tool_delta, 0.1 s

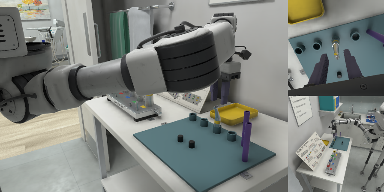R 227 250 685, 0 100 0, 47 0 -88, 32. Base. Camera 370, -1 32 95, 100 5 0

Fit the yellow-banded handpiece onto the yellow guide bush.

R500499522500500500500 B500500500
